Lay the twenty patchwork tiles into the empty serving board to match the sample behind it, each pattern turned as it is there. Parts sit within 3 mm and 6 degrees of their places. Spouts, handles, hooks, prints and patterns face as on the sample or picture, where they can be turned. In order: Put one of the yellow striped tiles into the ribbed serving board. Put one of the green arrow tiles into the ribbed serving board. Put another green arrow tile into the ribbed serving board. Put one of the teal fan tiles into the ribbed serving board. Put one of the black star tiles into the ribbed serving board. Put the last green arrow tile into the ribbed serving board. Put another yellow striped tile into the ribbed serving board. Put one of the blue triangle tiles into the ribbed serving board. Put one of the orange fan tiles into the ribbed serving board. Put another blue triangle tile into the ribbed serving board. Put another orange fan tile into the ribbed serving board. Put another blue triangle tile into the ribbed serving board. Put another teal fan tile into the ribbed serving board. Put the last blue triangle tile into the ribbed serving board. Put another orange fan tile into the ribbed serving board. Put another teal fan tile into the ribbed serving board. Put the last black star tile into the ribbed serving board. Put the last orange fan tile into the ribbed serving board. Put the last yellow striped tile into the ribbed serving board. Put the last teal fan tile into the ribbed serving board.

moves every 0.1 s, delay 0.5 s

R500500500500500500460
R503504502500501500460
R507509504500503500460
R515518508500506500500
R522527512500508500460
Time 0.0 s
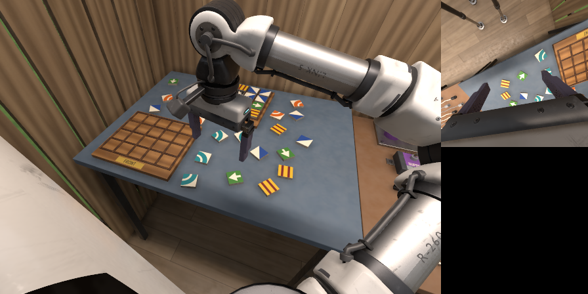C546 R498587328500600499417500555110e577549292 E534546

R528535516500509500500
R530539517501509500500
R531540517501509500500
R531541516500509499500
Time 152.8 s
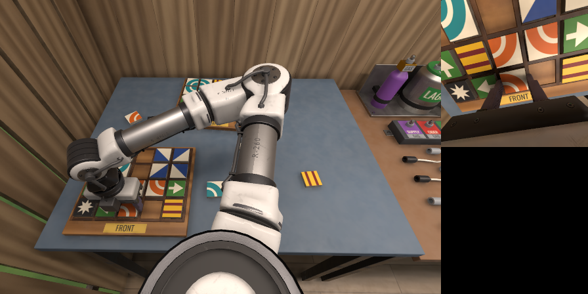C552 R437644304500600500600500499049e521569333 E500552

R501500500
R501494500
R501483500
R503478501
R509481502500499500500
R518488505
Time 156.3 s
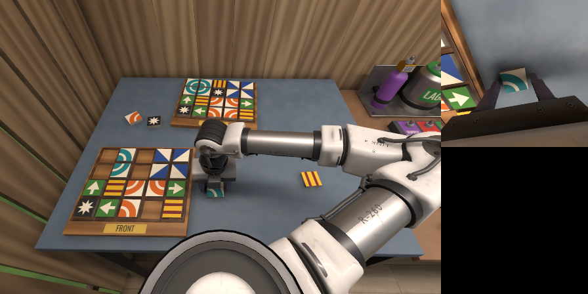C552 R494649321500600500600500503064e577571290 E500552

R500500500500500500460
R500500500500500500460
R500500500500500500460
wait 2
R500500500500500500460
R500500500500500500490
R500500500500500500490
R500496500500500500490
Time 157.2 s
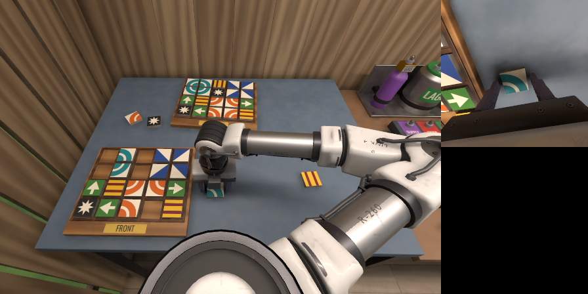C552 R494649321500600500600500503061e577571290 E500552

R500489500
R497482501500498500500
R492477502500493500500
R483477505500488500500
R474481508500484500500
R465486511500481500500
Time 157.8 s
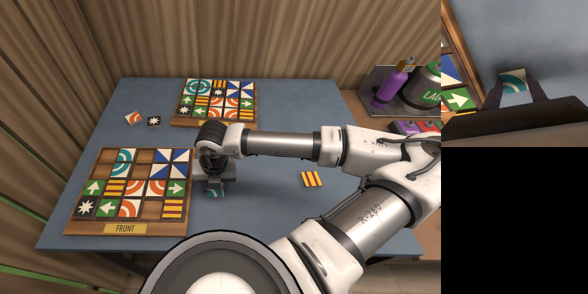C552 R494649321500600500600500503049e577570290 E500552

R459490514500480500500
R456494515500481500500
R454497515500481500500e460506541
R454499515500481500500
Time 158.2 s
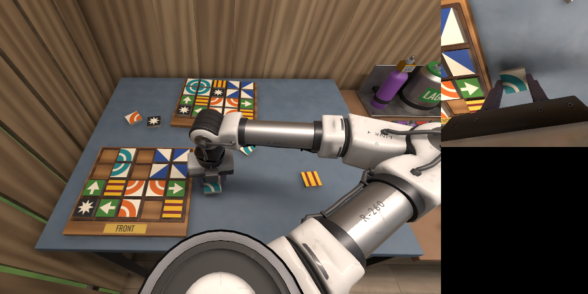C552 R490640322500600500599500514049e573565295 E500552

R454500515500480500500
R454500515501480500500
R454500515501480501500
R454500515500481501500
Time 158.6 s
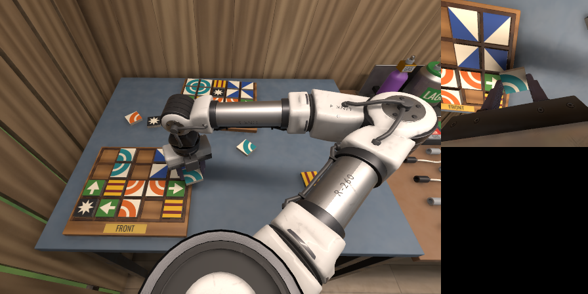C552 R474636328500600500592500540049e559565312 E500552

R455499515500481500500
R454499515500481500500
R455499515501481500500
R455500515501481500500
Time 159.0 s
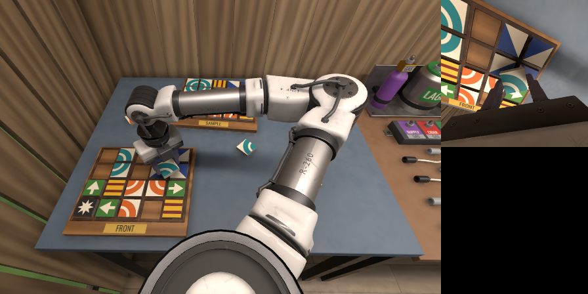C552 R458636333501600500579500561049e546566322 E500552

R455500515501481500500
R456500514500480501500
R459502514500480501500
R464504512500481500500
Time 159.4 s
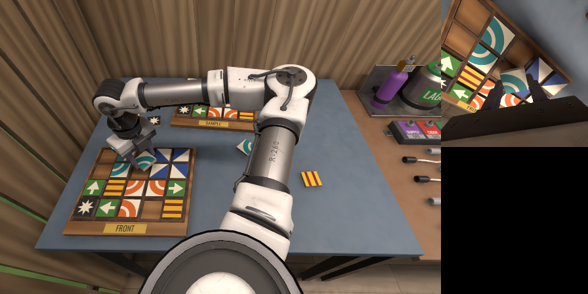C552 R439636339501600499560500580049e528568331 E500552

R471506510501481500500
R479506507501482500500
R488507505500485501500
R493506502500490500500
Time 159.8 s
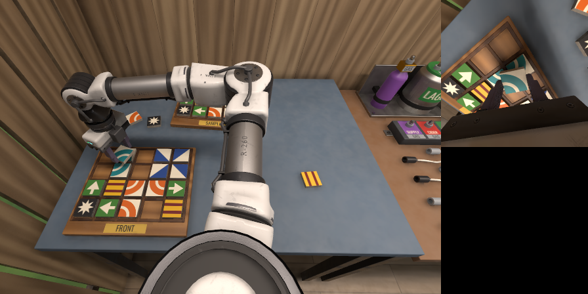C552 R419636345500600500533500595049e507570336 E500552

R498506501
R499504500
hold
hold
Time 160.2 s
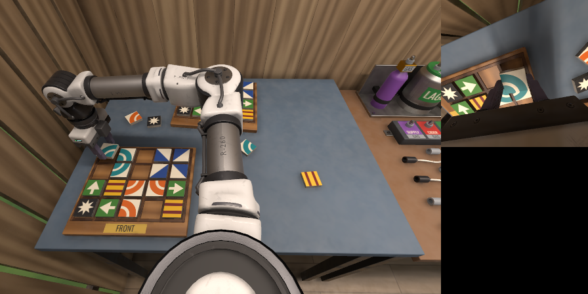C552 R409638349501600500510500599049e498571336 E500552

hold
hold
hold
R500503500
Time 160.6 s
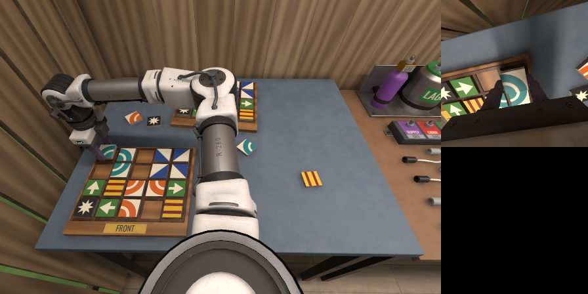C552 R407641350500600500501500600049e496573336 E500552

R500506500
R500509500
R500509500
R500508500
R499506500
R500504500
hold
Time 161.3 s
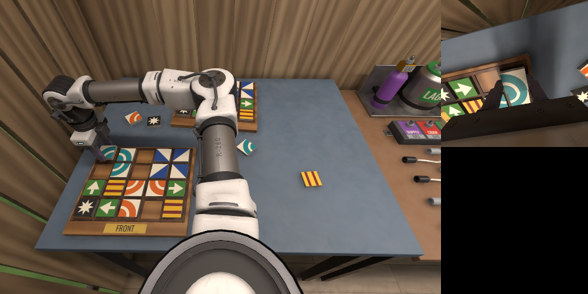C552 R407642350501600500501500600049e496574336 E500552

R500502500500500500500
hold
hold
R500502500500500500515
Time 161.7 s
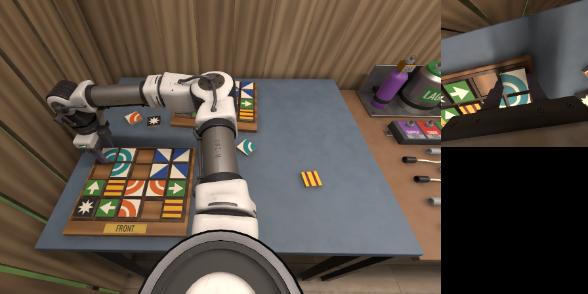C552 R407645350500600500501500600049e496575336 E500552

hold
hold
hold
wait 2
R500497500
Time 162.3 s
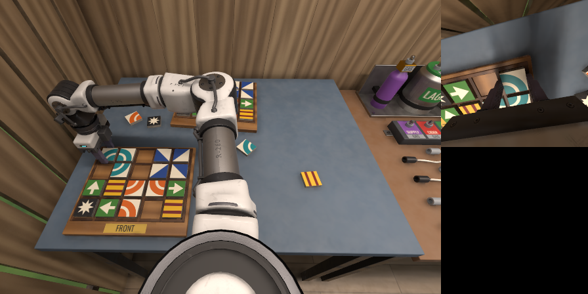C552 R407645350500600499501501600049e496575337 E500552

R500492500
R502486502500499500500
R505483508500498500500
R511483517500498500500
R517487526500497500500
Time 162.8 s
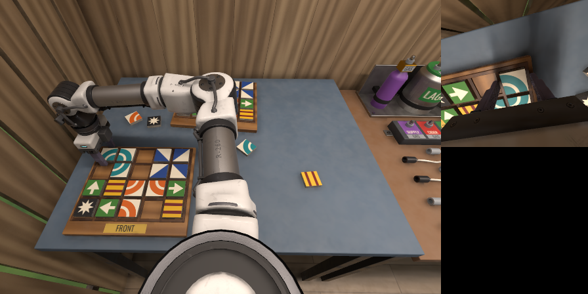C552 R407646350500600500501500600064e496575336 E500552

R522490534500496500500
R526493540500496500500
R528497544500496500500
R529502545501496500500
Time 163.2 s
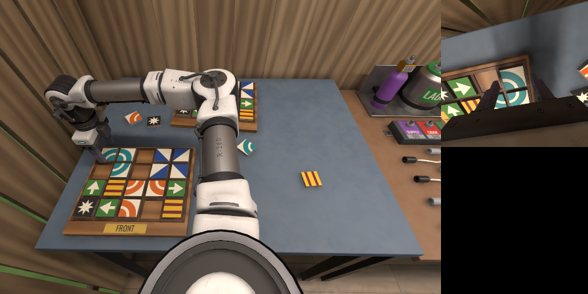C552 R408640352500600500499500600064e498572336 E500552

R529507545501496499500
R528511543500496499500
R525515539500496500500
R522518533500496500500
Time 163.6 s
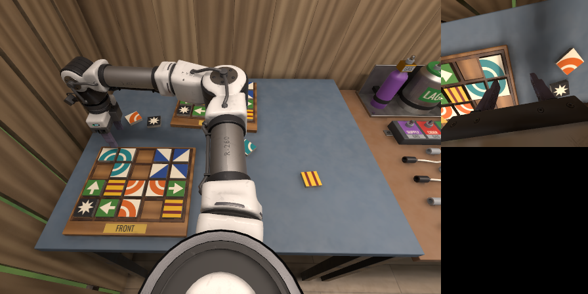C552 R416637363500600500495500600064e502571336 E500552

R516517525501497500500
R510514516501497500500
R505509508
R502504503
